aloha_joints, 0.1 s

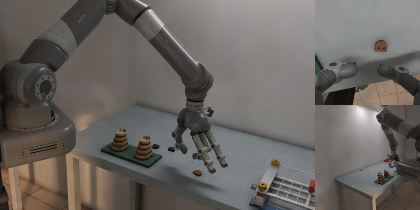R joints -28 51 -54 111 39 59 10, 549 -120 69, -1 0 -100, 14 -99 -1, 31, tips 0 -28 158, 30 124 157, 0 26 160, -30 125 157. Torso joints 790. Base. Camera -145 -922 638, 53 77 -35, 83 -55 5
[-0.497, 0.883, -0.948, 1.938, 0.688, 1.023, 0.181, 0.20, 0.000, -0.028, 0.158, 0.030, 0.124, 0.157, 0.000, 0.026, 0.160, -0.030, 0.125, 0.157, 0.790, 0.000, 0.000, 0.000]

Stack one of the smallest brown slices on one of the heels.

[-0.421, 0.940, -0.914, 1.885, 0.736, 1.005, 0.170, 0.20, 0.000, -0.028, 0.158, 0.030, 0.124, 0.157, 0.000, 0.026, 0.161, -0.030, 0.124, 0.157, 0.790, 0.000, 0.000, 0.000]
